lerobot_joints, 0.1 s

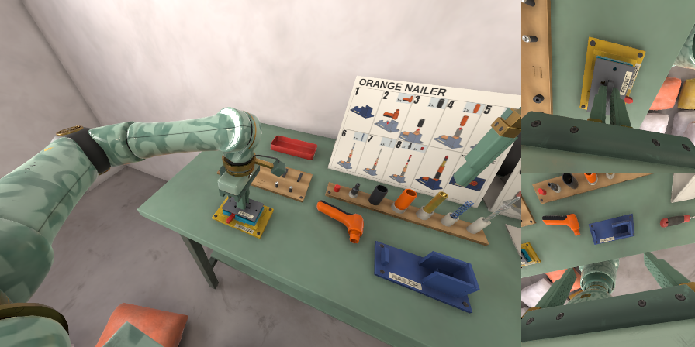R joints 130 43 -87 104 -115 134 -165, 469 -200 279, -1 -1 -100, 0 -100 1, 110. L joints 88 47 -75 118 123 -121 19, 464 198 56, -1 0 -100, -100 1 1, 8. Torso joints 212. Base. Head 24 43. Camera 199 33 449, 67 29 -69, 40 -92 0
{"right_j1.pos": 130.5, "right_j2.pos": 43.4, "right_j3.pos": -87.0, "right_j4.pos": 104.0, "right_j5.pos": -115.1, "right_j6.pos": 134.0, "right_j7.pos": -165.2, "right_grip.pos": 100, "left_j1.pos": 88.1, "left_j2.pos": 47.5, "left_j3.pos": -75.4, "left_j4.pos": 117.7, "left_j5.pos": 123.3, "left_j6.pos": -120.7, "left_j7.pos": 19.1, "left_grip.pos": 7, "t1.pos": 211.9, "forward.pos": 0.0, "left.pos": 0.0, "turn_left.pos": 0.0, "pan.pos": 23.6, "tilt.pos": 43.3}

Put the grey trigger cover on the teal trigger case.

{"right_j1.pos": 130.5, "right_j2.pos": 43.4, "right_j3.pos": -87.0, "right_j4.pos": 104.0, "right_j5.pos": -115.1, "right_j6.pos": 134.0, "right_j7.pos": -165.2, "right_grip.pos": 100, "left_j1.pos": 87.2, "left_j2.pos": 47.4, "left_j3.pos": -75.4, "left_j4.pos": 117.5, "left_j5.pos": 122.1, "left_j6.pos": -120.2, "left_j7.pos": 18.5, "left_grip.pos": 5, "t1.pos": 211.9, "forward.pos": -0.2, "left.pos": 0.2, "turn_left.pos": 0.0, "pan.pos": 23.6, "tilt.pos": 43.3}
